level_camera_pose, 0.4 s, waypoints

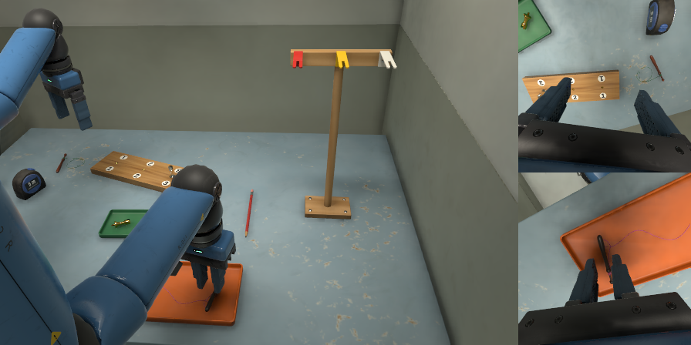R -111 608 502, 0 100 0, -95 0 32, 24. L -477 459 899, 0 100 0, -78 0 62, 94. Base. Camera 661, -2 58 81, 100 3 0
R472652376500600500405500532024 L381615475500600500422500562094 B500500500

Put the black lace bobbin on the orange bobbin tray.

R471634372500600500405500532084
